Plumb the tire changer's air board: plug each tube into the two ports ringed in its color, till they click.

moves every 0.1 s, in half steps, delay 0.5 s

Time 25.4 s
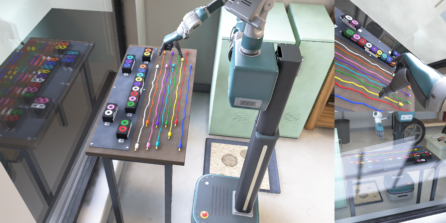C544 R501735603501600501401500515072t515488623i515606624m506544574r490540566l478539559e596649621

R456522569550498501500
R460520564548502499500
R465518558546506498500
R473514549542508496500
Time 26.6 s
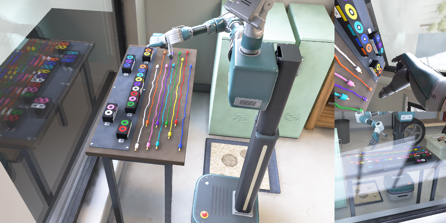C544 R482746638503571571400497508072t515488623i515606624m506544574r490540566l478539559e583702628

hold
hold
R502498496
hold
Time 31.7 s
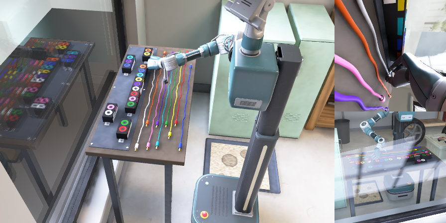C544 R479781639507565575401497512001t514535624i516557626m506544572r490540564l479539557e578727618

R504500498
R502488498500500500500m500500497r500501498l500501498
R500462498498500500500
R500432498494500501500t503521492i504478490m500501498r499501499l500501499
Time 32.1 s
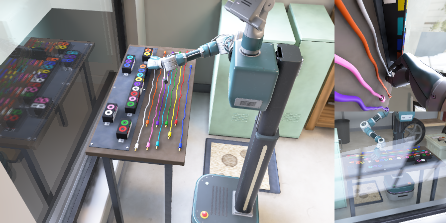C544 R479781639507566575401497512001t514535624i516558626m506544568r490540561l479540554e578727618

R502400500480500502500t503519494i504480492m500501498l500501499e509430535
R502380502464500503500t502512497i502487496r500501499
R500366502452498505500t503512496i499486494r500501499
R497366492446498505500t505515495i498484493r500502499
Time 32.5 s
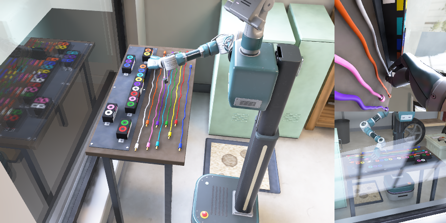C544 R479780639507566575401497512001t514535624i516557626m506544565r490541557l479540552e578727618

R489380471444498507500t505518494i501481492
R479406446442498508500t505521492i502480491
R468446421442498506500t505519493i503482493
R461478407442496504500t504517494i502485494
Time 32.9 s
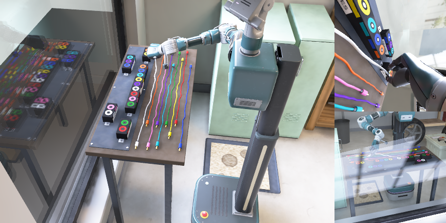C544 R479760639506578563401497513001t512535624i519557626m506545562r490542556l478541551e580715624

R458498400442496504500t504514496i500486495
R460500399442498506500t504512497i500488496
R462500397444498505500
R460500395444496505500
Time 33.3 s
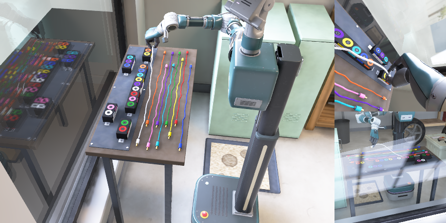C544 R476739631501596529401498512002t514534624i517557626m507545562r490543556l478541551e581702628

R457502392444496505500t502512496
R455508392444498505500
R460532403448498505500
R470558421454498504500
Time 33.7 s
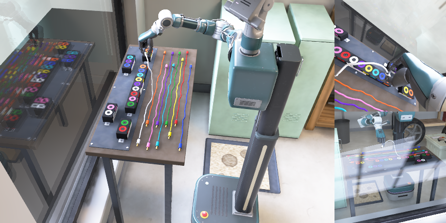C544 R467739610498599489401499510002t515534625i516558626m507545562r490543556l478541551e572712625

R483578451468498503500t502514496i502486495
R494580480480500502500t501512496i501487495
R502570496t501513496i501486495
R504554498498500500500t502514496
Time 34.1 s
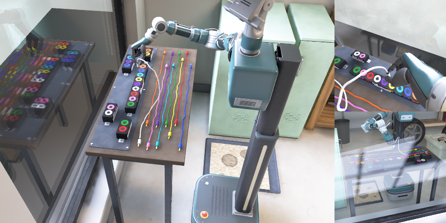C544 R458739587496587452400500508002t515534625i517558626m507545562r490543556l478541551e563723619

R502534498t503517495i503484494
R502522498t502513496i502488495
R502510498
R502504498
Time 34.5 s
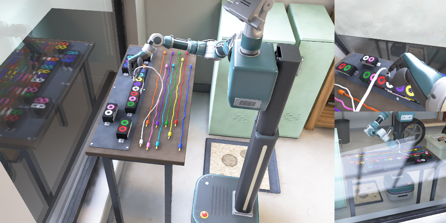C544 R454754578495575434400500508002t514534625i516557626m507545562r490543556l478541551e562734611

hold
hold
hold
hold
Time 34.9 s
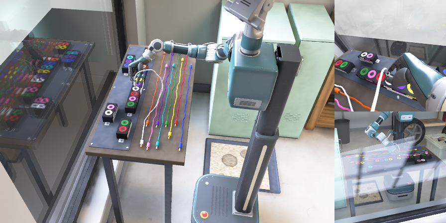C544 R455761578495575434400500507002t514534625i516558626m507545562r490543556l478541551e563737609

hold
R502500500502500498500
R504504502503500494500
R504506502503500494500
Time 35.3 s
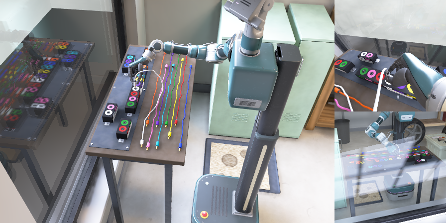C544 R455761578495575434400500507002t514534625i516557625m507545562r490543556l478541551e563737609

R502504500502500496500
R500504498
hold
R502502496
R502502498
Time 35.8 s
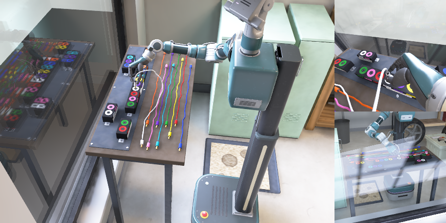C544 R455762578497576435400502507002t514534625i516557625m507545562r490543556l478541551e562737609

R502504498
R502504498
hold
R502502498
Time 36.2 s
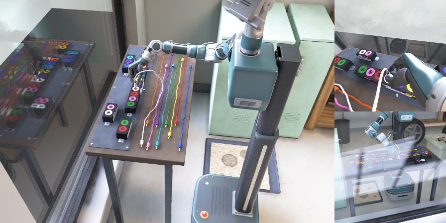C544 R455763579498577436400504507002t514534625i516557625m507545562r490543556l478541551e562737609

R502504498
R502506498
R502506498t501514496i502486496
R502508498t501516494i503484494
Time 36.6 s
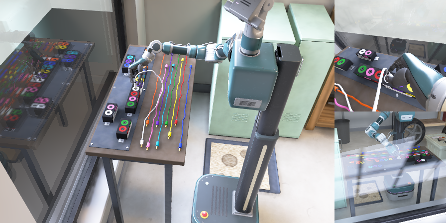C544 R455764579498577436400503507002t514534625i516557625m507545562r490543556l478541551e562737609

R502508498t501519494i503481493
R504510496t501521492i504479491
R504510496t501524491i504478490
Rt502526489i505476488
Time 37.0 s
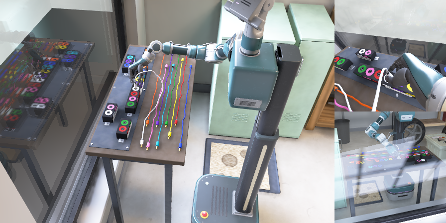C544 R455764579498577436400503507002t515534625i516557625m507545562r490543556l478541551e562737609

R502504498t503526490
Ri504476489
hold
Rt505536482i507467481m500500501
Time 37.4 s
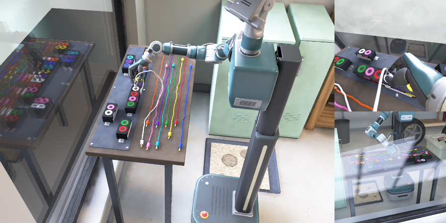C544 R455765579498576436400503507002t514534625i516557625m507545562r490543556l478541551e562738608

R502506496t505540479i508463477
R502510496t505541478i508462476
R504512496
R504514496t506540479
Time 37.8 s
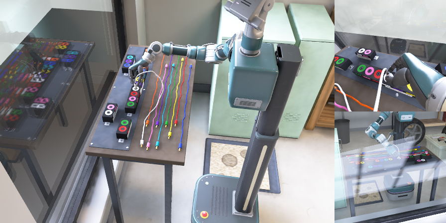C544 R455766579498576436400503507002t514534625i516556625m507545562r490543556l478541551e562738608

R504518496
R504522496
R504524496
R504524496
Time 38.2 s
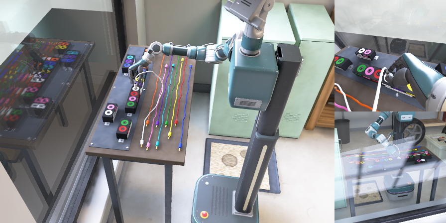C544 R455766579498576436400503507001t514535624i516557625m507545563r490543556l478541551e562738608

hold
hold
hold
R502508496t501522492i503479491
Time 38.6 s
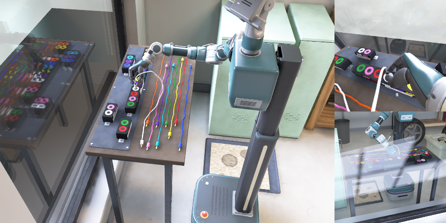C544 R455767579497576435400502508001t515535624i517557625m507545563r490543556l478541551e562738608

R502500498t500501500i500499500
R502498498t500499500i499501500
Rt500499500i499501500
R502496496t500499499i500502499
R502492498t500498499i500502499
R502482500t500496499i499505499m500498503r500498504l500500502
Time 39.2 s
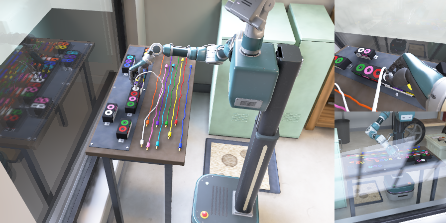C544 R455767579497576435400503508001t515535624i517557625m507545563r490543556l478541551e562739608

R503472506t500498500i499504500m500500504r500499503l500499503
R504460516m500500505r500498507l501498506
R502450524502498500500i499500501m500500503r500500504l500499503
R502436518504492500500t500501500m500500502r500500504l500500502
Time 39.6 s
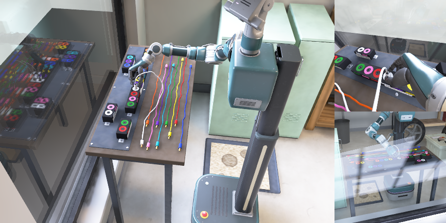C544 R455767579498577436400504507005t515532625i517559626m507545563r490543556l478541551e562738608

R500424504508482501500m500498504r500500502l500500502
R499408490518462502500r500500502
R498398480526446503500m500499503
R500410454531436507500m500501502r500499501l501500502
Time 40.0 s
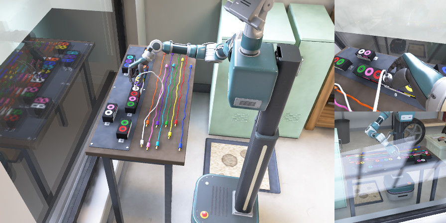C544 R455763581498577436400503507010t515529624i516564625m507544567r490541560l478540554e562736609

R507438427531432509500r500499501
R513468408529432513500r500499501
R515486402526434518500m499500501
R517496402524434520500
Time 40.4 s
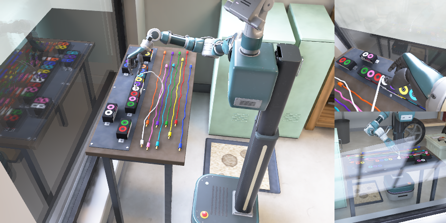C544 R455748583506581441400503494008t515530624i515563626m507542572r490541564l478540558e556730613

R517498406522432522500
R517498408519432526500
R517500410515434529500
R518498412511434529500
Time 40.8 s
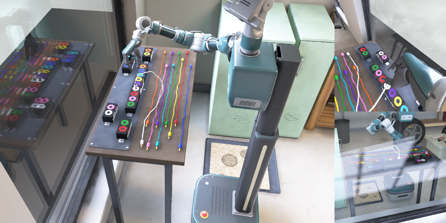C544 R456735572521592466413502451008t515530624i515563626m507543573r490540566l479540559e541722610

R518498414509432529500
R518500416505432532500
R518500416501432532500
R518500418497434530500
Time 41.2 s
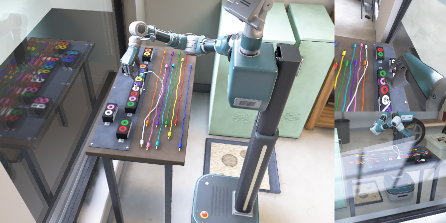C544 R459735554516598491445501417008t515530624i515563626m506543574r490540566l479540559e531722603

R518500418493434531500
R518500418489432529500
R518500418487432529500
R516502418483432528500
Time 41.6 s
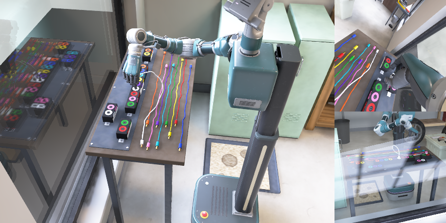C544 R462735537496600501489500401008t515530624i515563626m506543574r490540566l479540559e525723596

R514504416480432524500
R514504414478432522500
R514510414476432520500
R511542429473432517500e483504451
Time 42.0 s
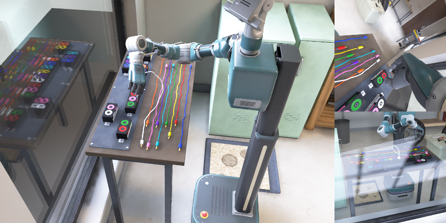C544 R464735520476597490536499407008t515530624i515563626m506543574r490540566l479540559e520726588

R507576447471432513500e485494471
R501602472473440509500e487488487
R499612488476450506500e488494481
R500606496486470503500e498508476
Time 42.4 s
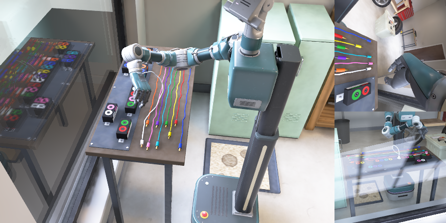C544 R467735503471588464575498434008t515530624i515563626m506543574r490540566l479540559e515728578

R502590498e506520479
R502572498e509520485
R502554498
R502530498
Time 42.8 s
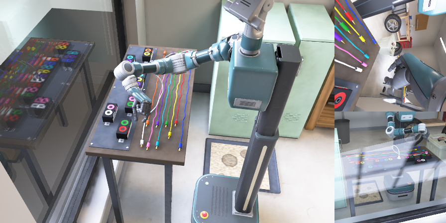C544 R469748490486576437597497475008t515530624i515563626m506543574r490540566l479540559e512727571

hold
hold
hold
hold
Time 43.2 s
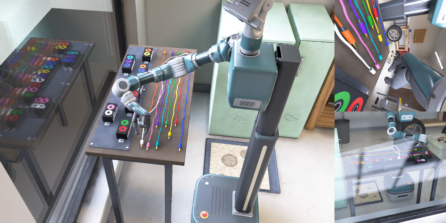C544 R469767490494572431599497488008t515530624i515563626m506543574r490540566l479540559e513730567

R498514504500492500500
R499532506500484500500
R498538504500484500500
R500534500500488502500
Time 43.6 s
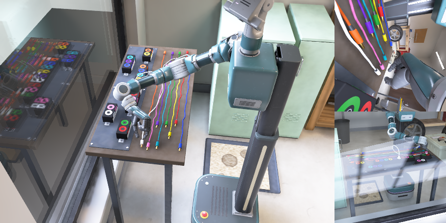C544 R469771490494572431599497488008t515530624i515563626m506543574r490540566l479540559e513731566

R502526500
R502520500
R502516498
R502516498
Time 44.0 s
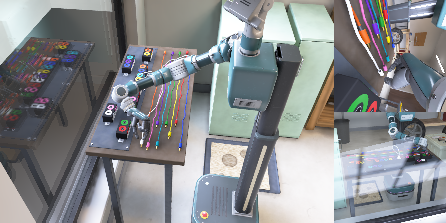C544 R468775491499572430600497495008t515530624i515563626m506543574r490540566l479540559e512731564

hold
R502508498
hold
Rt501500501
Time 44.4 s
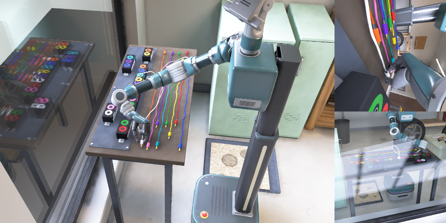C544 R468780491501572430600498499008t515530624i515563626m506543574r490540566l479540559e512731561

hold
Ri500500499
Rt502503500i501496499
R504508498t502506500i501494500
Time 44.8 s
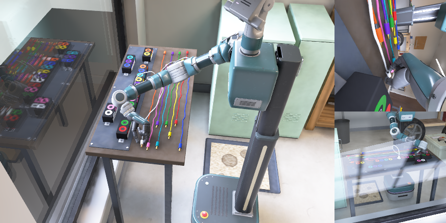C544 R468781491501571430600498499008t514530624i515563626m506543574r490540566l479540559e512732560

Ri501495500
Rt501506500i501494500
Rt501506499i501492499
R502510498502500500500t501502499i501496499
Rt502510496i502487495m500500499r500500499l500500499
Rt503519492i504479491m501500497r500500497l500500497
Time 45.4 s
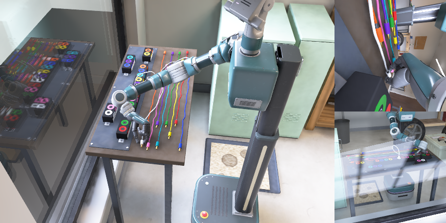C544 R468781491501571430600498499006t514532625i515563626m506543574r490540566l479540559e512732560

Rt503525490i505472488
Rt503523491i505473489m500500497r500500497l501500497
Rt503522491m500500497r500500497
Rm500500497r500500497l501501498
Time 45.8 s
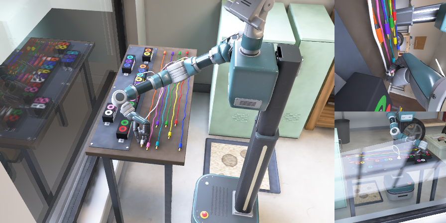C544 R468780491501571430600497499002t514536625i515562627m506543574r490540566l479540559e512731560

Rm500500497r500500497l500500498
R500508498
R500500498i505473488m500500497r500501497l500500498
R500488498500500500500
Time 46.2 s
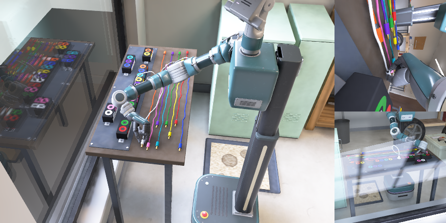C544 R469781491502571430600497499000t514539624i515561626m507543571r490540563l479540556e512731559

R502460498502504500500m500500497l500501498
R504432498506512501500t503519493i504476490m500500497r499501499
R508418497516528500500t502511496i502483494m500501498l500501499e505486552
R508416495524542498500t502510497i503485495m500501498r500501499l500501499e505482556
R505418493527552493500r500501499e503480550
